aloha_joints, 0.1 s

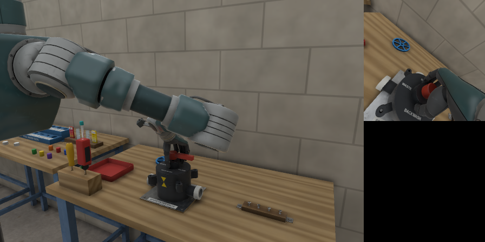R joints 52 53 -77 114 28 -66 69, 514 -143 142, -1 1 -100, 100 1 -1, 51, tips 15 11 124, 21 76 126, 4 78 125, -12 69 122, -28 71 109. Torso joints 842. Base. Camera -266 -640 538, 84 49 -24, 50 -87 -1
[0.900, 0.919, -1.342, 1.988, 0.482, -1.157, 1.212, 0.53, 0.015, 0.011, 0.124, 0.021, 0.076, 0.126, 0.004, 0.078, 0.125, -0.012, 0.069, 0.122, -0.028, 0.071, 0.109, 0.842, 0.000, 0.000, 0.000]

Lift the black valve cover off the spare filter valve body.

[0.901, 0.918, -1.342, 1.988, 0.483, -1.158, 1.211, 0.35, 0.016, 0.027, 0.122, 0.021, 0.068, 0.124, 0.004, 0.074, 0.124, -0.012, 0.072, 0.122, -0.028, 0.074, 0.109, 0.842, 0.000, 0.000, 0.000]
